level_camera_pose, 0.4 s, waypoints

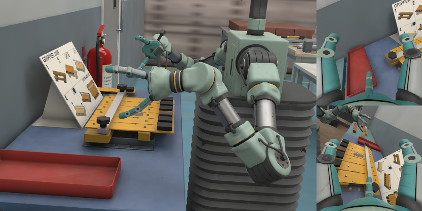R -33 268 1561, -21 7 -98, -98 5 21, 142, tips 0 -82 147, 71 41 147, -71 41 147. L -90 269 1017, -94 20 27, 22 -22 95, 142, tips 0 82 147, 71 -41 147, -71 -41 147. Base. Camera 516, 2 30 95, 100 -5 0
R492567640479507402402505521142t500500500i500500500m500500500 L478567504406520527522478595142t500500500i500500500m500500500 B500500500

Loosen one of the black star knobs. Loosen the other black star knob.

L468572520421537548553506584142
